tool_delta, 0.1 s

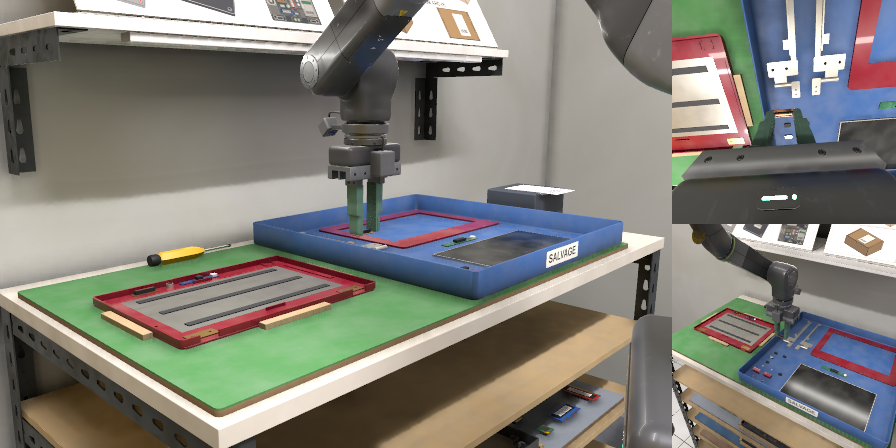R 43 192 954, 0 100 0, 71 0 70, 27. Base. Camera 1064, 0 20 98, 100 0 0

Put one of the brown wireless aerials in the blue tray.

R484511525500500500473 B500500500
